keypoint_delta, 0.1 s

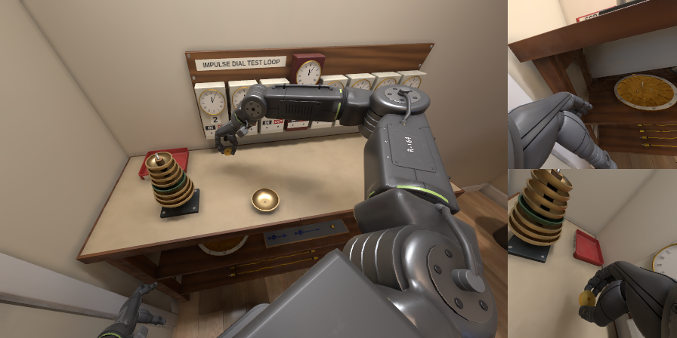R -89 355 451, -1 100 0, -93 0 36, 20, tips 13 20 104, 20 53 105, 5 53 105, -9 35 47, -18 36 43. L -273 607 77, 35 90 24, 60 -1 -80, 81, tips 13 10 103, 18 -89 104, 3 -89 105, -11 -90 102, -24 -88 86. Base. Head -33 44. Camera 1312, 0 70 71, 100 0 0

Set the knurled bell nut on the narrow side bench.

R526554524487500503518500500t501518495i498490497m499490496r500500500l500500500 B500500500
